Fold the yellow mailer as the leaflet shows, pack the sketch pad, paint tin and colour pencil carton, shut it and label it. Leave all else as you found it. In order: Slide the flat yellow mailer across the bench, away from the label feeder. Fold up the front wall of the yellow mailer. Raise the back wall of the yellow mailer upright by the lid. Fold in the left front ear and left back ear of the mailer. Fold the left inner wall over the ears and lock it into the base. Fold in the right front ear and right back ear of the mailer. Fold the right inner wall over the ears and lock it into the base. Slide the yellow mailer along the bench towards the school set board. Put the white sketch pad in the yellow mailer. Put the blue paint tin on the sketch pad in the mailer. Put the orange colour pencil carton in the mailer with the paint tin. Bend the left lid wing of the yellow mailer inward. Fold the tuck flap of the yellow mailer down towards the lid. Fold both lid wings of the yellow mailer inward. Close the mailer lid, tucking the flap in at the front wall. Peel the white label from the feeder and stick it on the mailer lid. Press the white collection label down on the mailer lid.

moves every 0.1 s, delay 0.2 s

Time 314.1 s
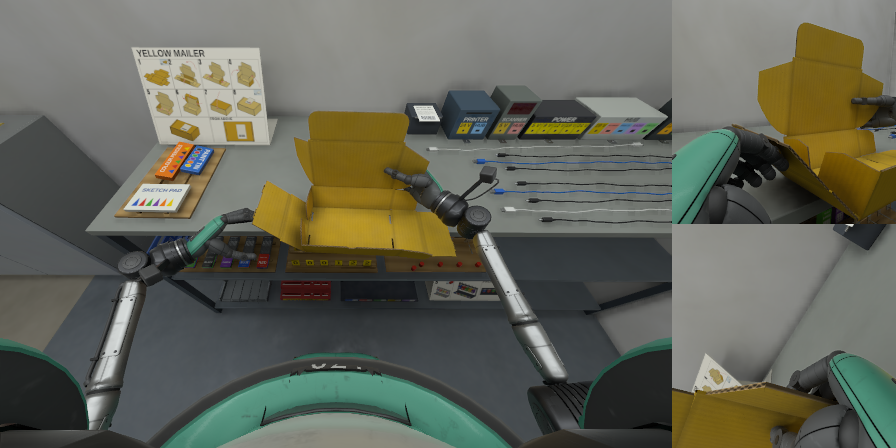C553 R532588360404486526522522595000t514544622i522555621m500560627r487577622l472579609e580596240 L450612323583555511475553419071t515496624i521410625m504410625r487410621l473410609e418597219 E500550

Rr501492499
hold
Rt503518492
hold
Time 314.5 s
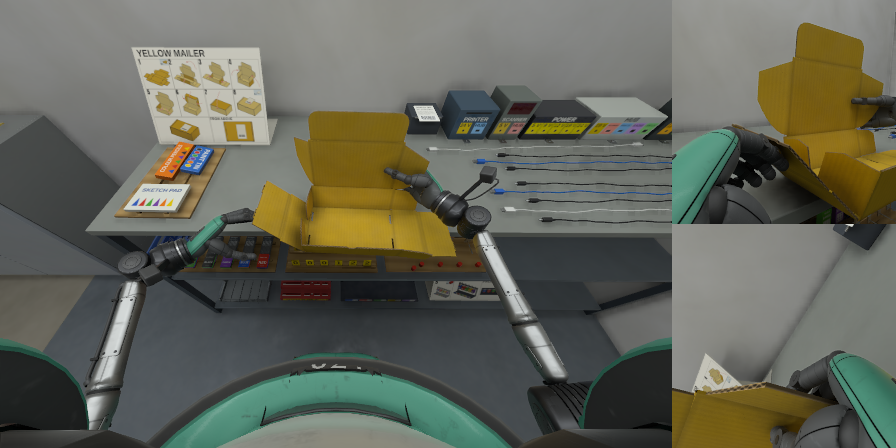C553 R532588360404486526522522595000t514544623i522555621m500559627r486568622l473574609e580596240 L450612323583555511475553419071t515496624i521410625m504410625r487410621l473410609e418597219 E500550

hold
R497507496
R496508493
R496509492
R497509492
R497509494r501496500
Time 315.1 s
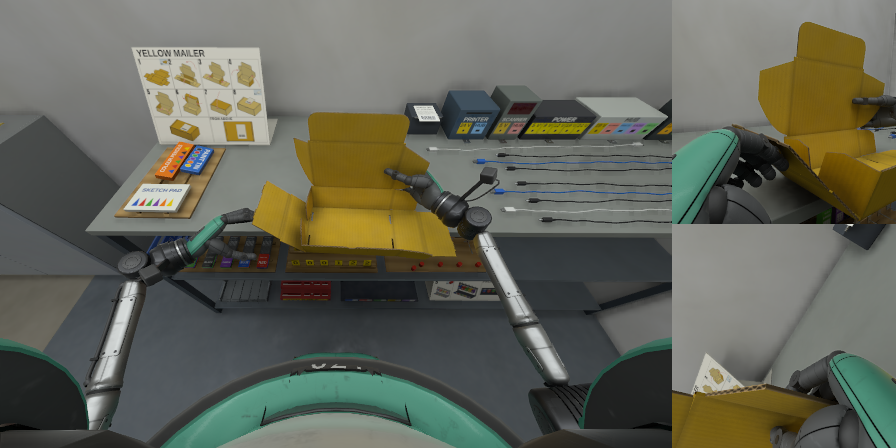C553 R532588359404486526522522595000t514544623i522554621m500560627r487567622l473574609e580596239 L450612323583555511475553419071t515496624i521410625m504410625r487410621l473410609e418597219 E500550

Rr502494499l499499500
Rr502491499
Rr503490498l499498500
Rr502489497
